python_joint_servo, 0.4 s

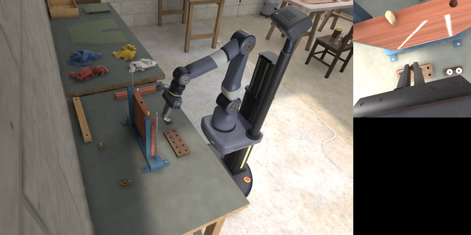R joints -2 7 99 -1 55 -1, 463 14 992, 33 0 -94, 6 -100 2, 10. Torso joints 400. Base. Camera 841 846 1789, -35 -66 -67, -91 41 7
arm.servo_j([-0.039, 0.116, 1.722, -0.011, 0.966, -0.021])
arm.gripper.move(0.010)
torso.move(0.400)
base.move(0.000, 0.000, 0.000)

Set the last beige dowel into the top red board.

arm.servo_j([0.100, 0.222, 1.376, -0.016, 1.186, -0.008])
arm.gripper.move(0.000)
